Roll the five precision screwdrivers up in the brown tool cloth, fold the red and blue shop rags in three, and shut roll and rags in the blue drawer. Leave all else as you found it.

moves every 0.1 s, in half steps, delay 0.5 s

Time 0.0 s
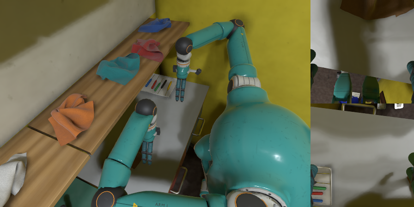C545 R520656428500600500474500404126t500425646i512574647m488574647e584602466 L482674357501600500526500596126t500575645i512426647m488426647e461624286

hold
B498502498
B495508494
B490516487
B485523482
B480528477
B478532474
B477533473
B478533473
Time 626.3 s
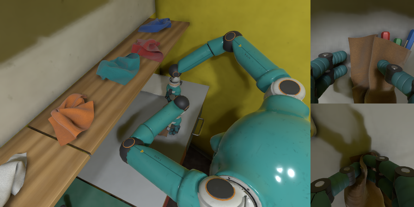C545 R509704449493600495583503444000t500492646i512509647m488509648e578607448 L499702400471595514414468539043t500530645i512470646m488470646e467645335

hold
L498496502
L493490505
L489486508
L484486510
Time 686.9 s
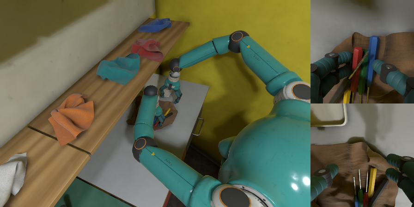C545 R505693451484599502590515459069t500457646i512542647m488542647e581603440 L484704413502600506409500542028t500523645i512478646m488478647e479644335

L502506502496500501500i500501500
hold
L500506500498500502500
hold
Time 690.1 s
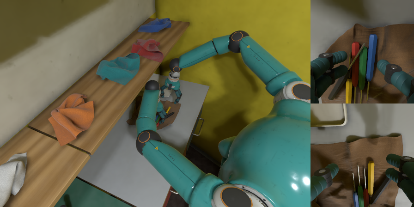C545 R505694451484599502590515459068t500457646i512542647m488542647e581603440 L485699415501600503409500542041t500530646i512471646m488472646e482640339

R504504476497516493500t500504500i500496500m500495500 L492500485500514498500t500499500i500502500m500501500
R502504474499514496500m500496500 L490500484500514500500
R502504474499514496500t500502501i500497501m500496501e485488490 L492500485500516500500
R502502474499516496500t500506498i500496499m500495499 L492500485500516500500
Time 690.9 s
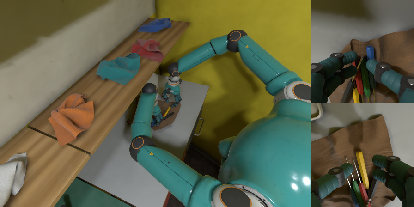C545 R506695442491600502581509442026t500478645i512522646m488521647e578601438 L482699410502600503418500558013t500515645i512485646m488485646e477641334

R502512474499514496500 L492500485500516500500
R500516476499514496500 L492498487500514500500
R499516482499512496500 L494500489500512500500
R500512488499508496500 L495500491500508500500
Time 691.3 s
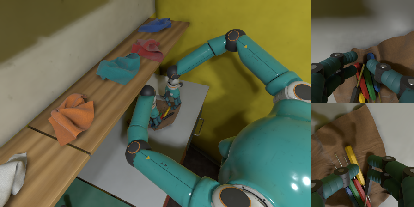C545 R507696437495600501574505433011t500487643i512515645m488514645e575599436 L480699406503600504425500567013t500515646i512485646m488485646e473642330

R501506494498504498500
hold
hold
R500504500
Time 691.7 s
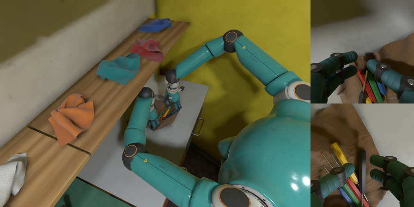C545 R508698431498600501566502425022t500480645i512519646m488519646e572599434 L478699403503600503433500575013t500515646i512485646m488485646e471642327

R500508500
R500512500
R502514502
R502516502e494504497
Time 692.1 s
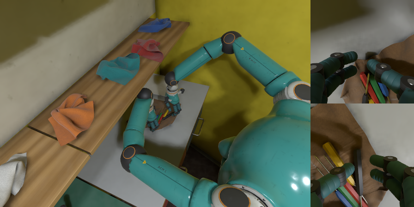C545 R508699430500600500563500422022t500480645i512519646m488519646e571600433 L478699402503600503436500577013t500515646i512485646m488485646e470642326

R502516502
R502512500
R502512500
hold
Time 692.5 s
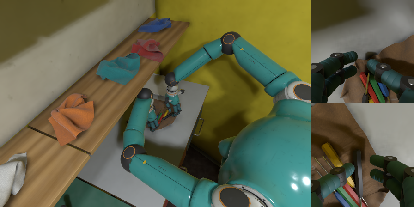C545 R508701430500600500563500422022t500480645i512519646m488519646e570601433 L478699402504600503436500577013t500515646i512485646m488485646e470642326

hold
hold
Rt500505500i500495500m500495500
R500500502
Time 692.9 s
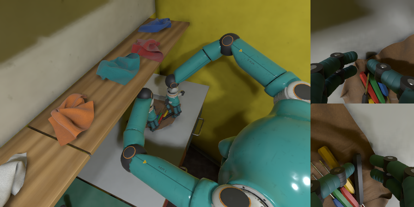C545 R508704430500600500563500422022t500480645i512519646m488519646e569603433 L478699402504600503436500577013t500515646i512485646m488485646e470642326

Rt500505500i500495500m500495500
Rt500505500i500495500m500495500
Rt500505500i500495500m500495500
Rt500500499i500500499m500498500
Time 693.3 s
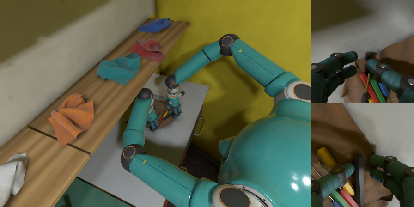C545 R508705430500600500563500422022t500480645i512519646m488519646e569603433 L478699402504600503436500577013t500515646i512485646m488485646e470642326

Rt500505498i500496499m500497499
Rt500508497i500494498m500494498
hold
hold
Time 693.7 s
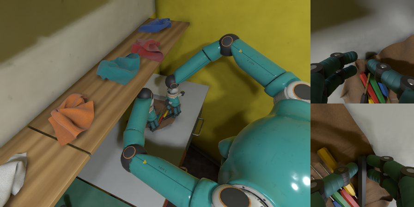C545 R508705430500600500563500422011t500485646i512514647m488514647e569603433 L478699402503600503436500577013t500515646i512485646m488485646e470642326

R498500502m500495498
hold
hold
R500502502
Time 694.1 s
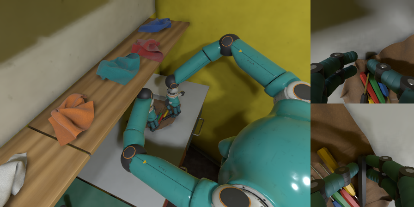C545 R508705430500600500563500422009t500486645i512513647m488512647e569603433 L478699402503600503436500577013t500515646i512485646m488485646e470642326

hold
R498500502
hold
hold
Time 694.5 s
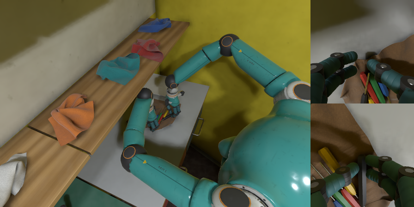C545 R508705430500600500563500422008t500487646i512512647m488512647e569603433 L478699402504600503436500577013t500515646i512485646m488485646e470642326

hold
R500494500
R500486500
R500482500
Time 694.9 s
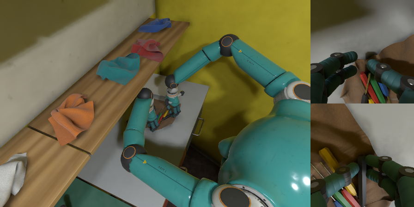C545 R508705431500600500563500422008t500487646i512512647m488512647e569604433 L478699402503600503436500577013t500515646i512485646m488485646e470642326

R500482500
R500482500
R500484500
R500490500t500500502i500498501m500498501
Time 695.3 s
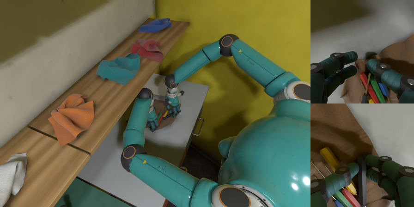C545 R507704431500600500563500422008t500487646i512512647m488512647e569603433 L478699402504600503436500577013t500515646i512485646m488485646e470642326

hold
Rt500501502i500498501m500498501
Rt500500501i500500501m500500501
Rt500504498i500497499m500497499
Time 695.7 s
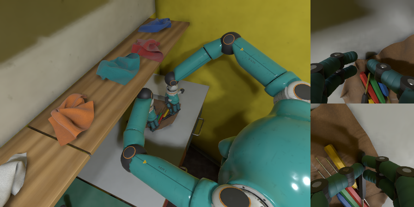C545 R508700431500600500563500422000t500493643i512508645m488508645e570601433 L478699402503600503436500577013t500515646i512485646m488485646e470642326

Rt500506497i500496498m500496498
Rt500505498i500496498
R500500500i500497499m500497499
Rt500498500i500502500m500502500
Rt500490501i500509501m500509501
Rt500485501i500514501m500514501
hold
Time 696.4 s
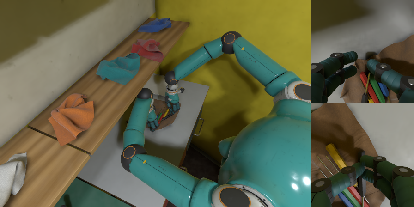C545 R508699431500600500563500422000t500496644i512505646m488505646e571601433 L478699402503600503436500577013t500515646i512485646m488485646e470642326

Ri500507500
Rt500497500
hold
hold
hold
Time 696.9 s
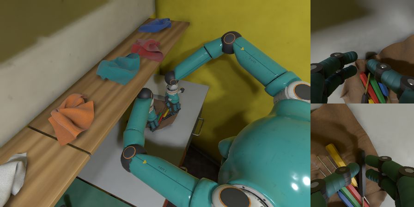C545 R508699431500600500563500422013t500485645i512514647m488514647e571601433 L478699402503600503436500577013t500515646i512485646m488485646e470642326

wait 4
R500504500
R500506498500502500500
R500510498
R500512498500502500500
R500514498500504500500
R500514498
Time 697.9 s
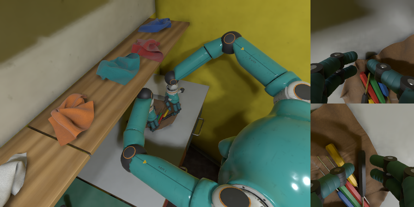C545 R508699431500600500563500422022t500480646i512519647m488519647e571601433 L478699402503600503436500577013t500515646i512485646m488485646e470642326

R502514498500502500500
R502514498500502500500
R503512494500502500500
R505508493
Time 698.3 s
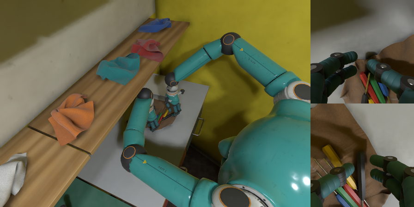C545 R508702430500600500562500421022t500480646i512519647m488519647e570602434 L478699402503600503436500577013t500515646i512485646m488485646e470642326

R505504493
R505504495
hold
hold
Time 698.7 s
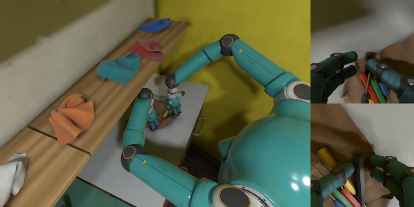C545 R508705430500600500560500420022t500480646i512519647m488519647e570603434 L478699402503600503436500577013t500515646i512485646m488485646e470642326

Ri500501501
Ri500502501m500502500
Rt500505500i500497500m500497500
Ri500496500m500496500
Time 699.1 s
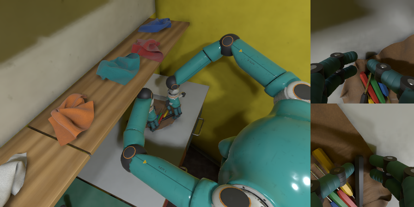C545 R509705429500600500560500420022t500479646i512518646m488518646e570603434 L478699402503600503436500577013t500515646i512485646m488485646e470642326

Rt500505500i500496500m500496500
Rt500505500i500496500m500495500
Rt500506500i500496500m500495500
Ri500495500m500495500
Rt500503499i500498500m500499500
Rt500507497i500495498m500495498
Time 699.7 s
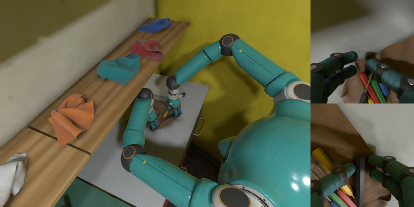C545 R509705429500600500560500420017t500482646i512516646m488516646e570603434 L478699402504600503436500577013t500515646i512485646m488485646e470642326

Rt500508497
R500504502
hold
hold
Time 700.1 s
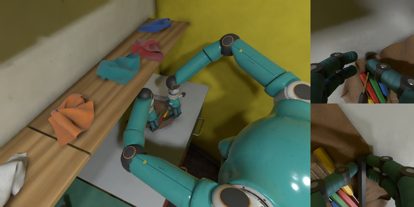C545 R509705429499600500560501420011t500485647i512513647m488513647e570603434 L478699402503600503436500577013t500515646i512485646m488485646e470642326

R500504502
hold
R500504502
R499504504
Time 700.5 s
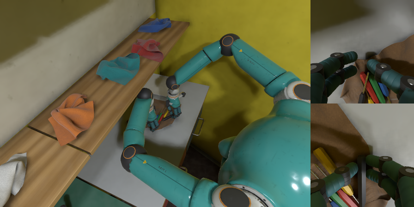C545 R509705429500600500560500420010t500486646i512513647m488512647e570603434 L478699402504600503436500577013t500515646i512485646m488485646e470642326

hold
hold
R500504502
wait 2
R500502502
R500500502
